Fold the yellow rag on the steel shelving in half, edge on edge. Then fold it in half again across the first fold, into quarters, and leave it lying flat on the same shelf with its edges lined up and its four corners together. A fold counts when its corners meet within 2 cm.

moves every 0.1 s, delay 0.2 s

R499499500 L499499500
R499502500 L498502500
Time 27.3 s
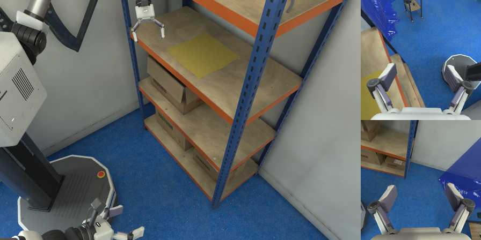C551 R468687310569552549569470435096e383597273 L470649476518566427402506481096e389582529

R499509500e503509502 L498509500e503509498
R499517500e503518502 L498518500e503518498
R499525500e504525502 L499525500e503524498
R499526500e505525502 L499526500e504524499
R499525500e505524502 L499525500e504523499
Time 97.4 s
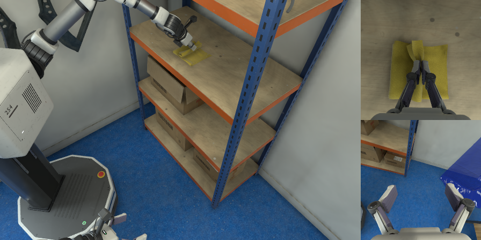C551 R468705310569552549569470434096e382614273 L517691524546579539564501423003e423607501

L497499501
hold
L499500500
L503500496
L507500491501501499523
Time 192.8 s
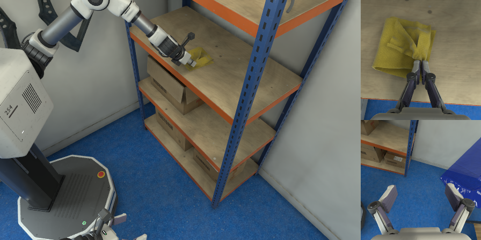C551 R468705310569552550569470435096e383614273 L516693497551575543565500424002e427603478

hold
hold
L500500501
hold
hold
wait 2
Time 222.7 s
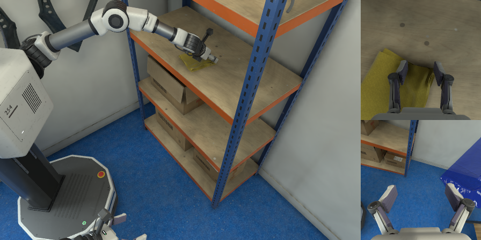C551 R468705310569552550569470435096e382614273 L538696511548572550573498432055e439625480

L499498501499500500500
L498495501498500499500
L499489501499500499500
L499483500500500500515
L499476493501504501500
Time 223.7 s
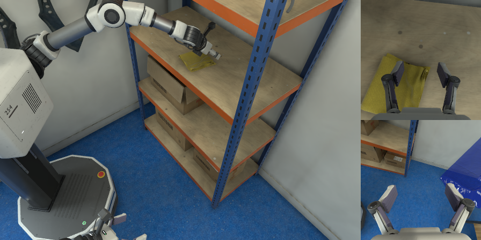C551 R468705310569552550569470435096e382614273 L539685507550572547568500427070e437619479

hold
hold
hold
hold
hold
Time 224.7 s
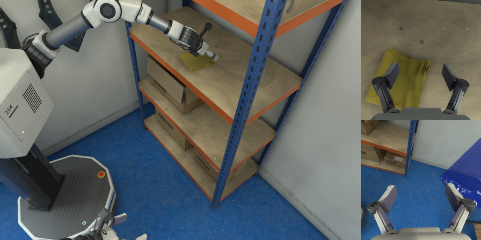C551 R468705310569552550569470435096e382614273 L533685505551572547568500426091e434614479

hold
L498501501
hold
hold
L484484498500501499500
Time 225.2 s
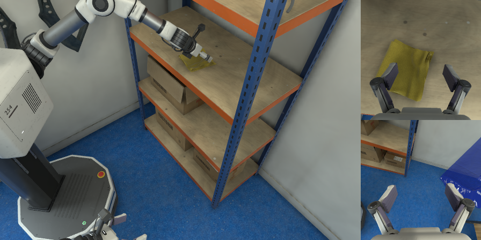C551 R468705310569552550569470435096e383614273 L528685502551572548568500427091e430607478

L471470496501503498505
L460464494502504498500
L458470494502504498500
L462477494501503499500
L470483495501502499500
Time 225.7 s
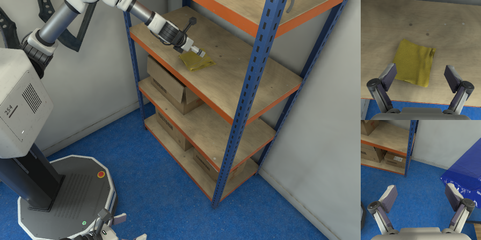C551 R468705310569552550569470435096e382614273 L516675500554570547565500424096e421597479

L482491498
L492497500500501500500
hold
hold
hold
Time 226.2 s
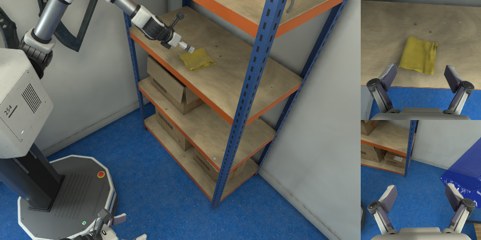C551 R468705310569552550569470435096e383614274 L506669498557568546563500422096e411587481

hold
hold
hold
hold
hold
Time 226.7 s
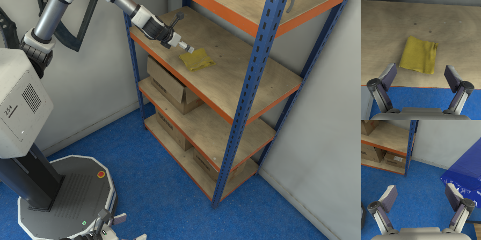C551 R468705310569552550569470435096e383614273 L506669498557568546563500422096e410587481

hold
hold
hold
hold
hold
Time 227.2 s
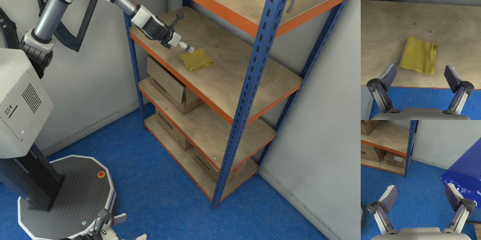C551 R468705310569552550569470435096e383614273 L506669498557568546563500422096e410587481

done
